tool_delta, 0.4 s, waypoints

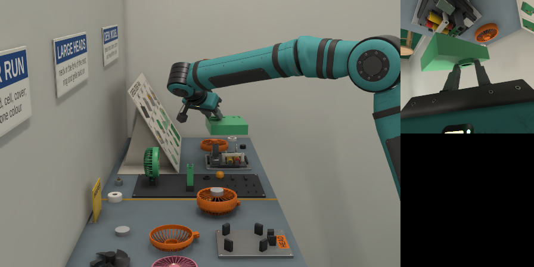R 47 341 1520, 42 62 66, -84 -1 55, 32. Base. Camera 509, 0 26 97, 100 -1 0

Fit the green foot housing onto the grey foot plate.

R550502558511499507468 B500500500
